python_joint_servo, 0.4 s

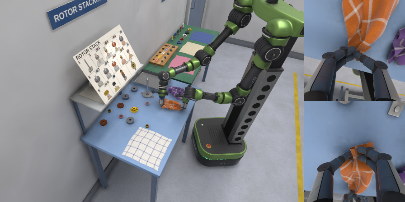R joints -23 39 46 35 -66 115, 647 84 20, -1 -2 -100, -19 -98 2, 16, tips 0 -17 145, 12 16 146, -12 16 146. L joints -1 3 100 43 -104 85, 486 136 29, 9 -6 -99, -25 -97 3, 0, tips 0 5 142, 12 -5 144, -12 -7 144. Torso joints 638. Base. Camera 815 1207 1153, -6 -71 -70, -100 6 2
right.servo_j([-0.407, 0.679, 0.810, 0.608, -1.145, 2.010])
right.gripper.move(0.016)
right.move_thumb(0.000, -0.017, 0.145)
right.move_index(0.012, 0.016, 0.146)
right.move_middle(-0.012, 0.016, 0.146)
left.servo_j([-0.010, 0.053, 1.750, 0.758, -1.820, 1.484])
left.gripper.move(0.000)
left.move_thumb(0.000, 0.005, 0.142)
left.move_index(0.012, -0.005, 0.144)
left.move_middle(-0.012, -0.007, 0.144)
torso.move(0.638)
base.move(0.000, 0.000, 0.000)

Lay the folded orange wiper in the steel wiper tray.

right.servo_j([-0.413, 0.691, 0.787, 0.609, -1.132, 2.008])
right.gripper.move(0.000)
right.move_thumb(0.000, -0.001, 0.139)
right.move_index(0.012, 0.004, 0.142)
right.move_middle(-0.012, 0.005, 0.142)
left.move_thumb(0.000, -0.011, 0.132)
left.move_index(0.012, 0.008, 0.138)
left.move_middle(-0.012, 0.008, 0.137)
